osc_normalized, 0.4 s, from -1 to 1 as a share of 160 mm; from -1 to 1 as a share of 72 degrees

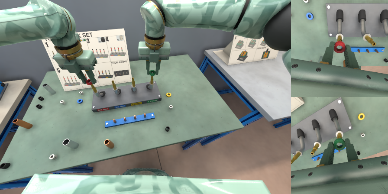R 529 -21 199, 0 0 -100, 0 -100 0, 28. L 467 242 198, 0 1 -100, 0 -100 -1, 26. Base. Camera 163 2 508, 59 1 -81, 2 -100 0

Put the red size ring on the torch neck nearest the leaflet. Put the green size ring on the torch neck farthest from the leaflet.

[0.001, 0.002, -0.248, 0.000, 0.000, 0.000, 0.98, 0.005, 0.001, -0.244, 0.000, 0.000, 0.000, 0.98, 0.000, 0.000, 0.000]
